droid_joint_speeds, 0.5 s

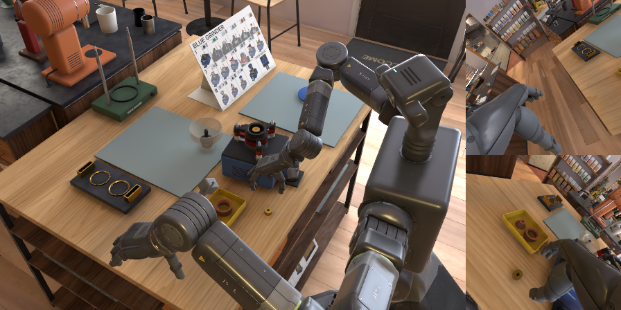R joints 101 31 -115 130 44 -73 101, 385 -62 89, 0 0 -100, 98 18 0, 73, tips 15 3 125, 24 90 126, 6 91 126, -10 41 66, -21 39 59. L joints 11 109 19 94 106 -78 10, 398 487 408, 0 0 -100, -100 0 0, 96, tips 15 12 123, 21 -106 124, 4 -106 125, -13 -107 122, -28 -104 102. Torso joints 296. Base. Camera 27 858 1142, 34 -65 -68, -90 -44 -2

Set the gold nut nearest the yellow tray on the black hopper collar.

[-0.18, -0.14, -0.08, -0.05, -0.24, -0.01, 0.08, 0.25, 0.000, 0.000, 0.000, 0.000, 0.000, 0.000, 0.000, 0.000, 0.000, 0.000, 0.000, 0.000, 0.000, 0.000, 0.000, 0.00, 0.00, 0.00, 0.00, 0.00, 0.00, 0.00, 0.00, 0.000, 0.000, 0.000, 0.000, 0.000, 0.000, 0.000, 0.000, 0.000, 0.000, 0.000, 0.000, 0.000, 0.000, 0.000, -0.001, 0.000, 0.000, 0.000]
